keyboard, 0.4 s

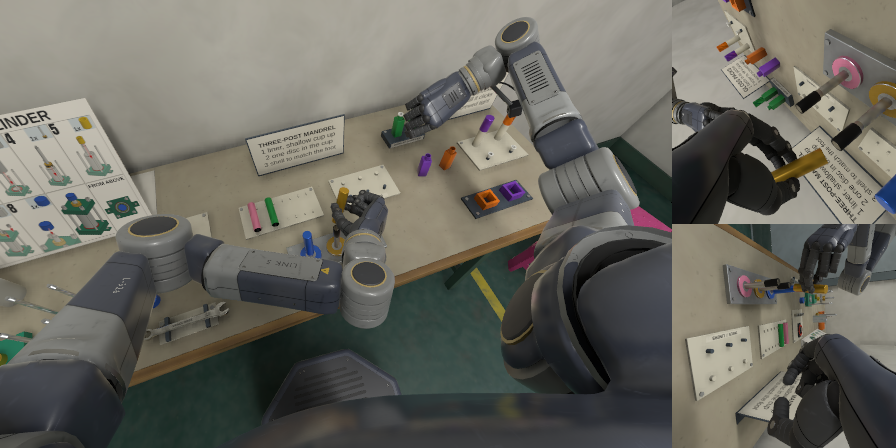R 172 459 537, -49 78 39, -61 0 -79, 6, tips 17 32 106, 18 62 108, 6 43 74, -10 40 66, -21 39 60. L 13 472 324, -57 30 77, -82 -28 -50, 14, tips 15 -32 124, 23 -61 126, 6 -61 125, -10 -42 56, -22 -42 51. Base. Head -14 59. Camera 635, 0 86 51, 100 0 0

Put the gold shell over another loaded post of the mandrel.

R> x1 L> d7 f6 s9 i5 j4 x13
